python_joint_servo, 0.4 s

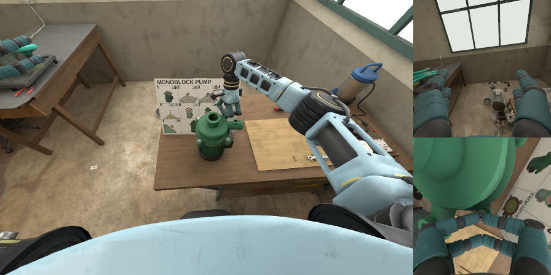R joints 75 18 -75 57 84 -104 18, 527 -133 196, -30 2 -95, 90 35 -28, 3, tips 19 -11 110, 19 8 107, -19 5 107, -19 -5 107. L joints -7 47 47 137 -128 60 -83, 478 426 527, 100 4 -7, 3 -99 -14, 112, tips 19 66 131, 19 -66 131, -19 -66 131, -19 66 131. Torso joints 768. Base. Camera 124 -5 674, 53 -4 -85, -8 -100 0
right.servo_j([1.304, 0.321, -1.302, 0.998, 1.459, -1.815, 0.315])
right.gripper.move(0.003)
right.move_thumb(0.019, -0.011, 0.110)
right.move_index(0.019, 0.008, 0.107)
right.move_middle(-0.019, 0.005, 0.107)
right.move_ring(-0.019, -0.005, 0.107)
left.servo_j([-0.123, 0.822, 0.824, 2.392, -2.226, 1.046, -1.455])
left.gripper.move(0.112)
left.move_thumb(0.019, 0.066, 0.131)
left.move_index(0.019, -0.066, 0.131)
left.move_middle(-0.019, -0.066, 0.131)
left.move_ring(-0.019, 0.066, 0.131)
torso.move(0.768)
base.move(0.000, 0.000, 0.000)

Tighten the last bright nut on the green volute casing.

right.servo_j([1.313, 0.284, -1.312, 0.935, 1.454, -1.805, -0.139])
right.gripper.move(0.008)
right.move_thumb(0.019, -0.013, 0.110)
right.move_index(0.019, 0.011, 0.108)
right.move_middle(-0.019, 0.007, 0.107)
right.move_ring(-0.019, -0.007, 0.107)
left.servo_j([-0.123, 0.822, 0.821, 2.392, -2.229, 1.045, -1.454])
